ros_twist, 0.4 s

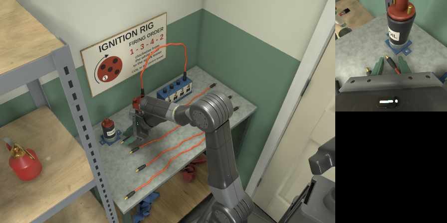R 601 -32 21, 52 48 -71, 67 -74 0, 41. Camera 3 534 1099, 37 -56 -74, -83 -56 1

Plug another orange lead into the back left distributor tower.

twist: {linear: {x: 0.001, y: 0.002, z: -0.013}, angular: {x: 0.00, y: 0.00, z: 0.00}}
gripper: {position: 0.001}
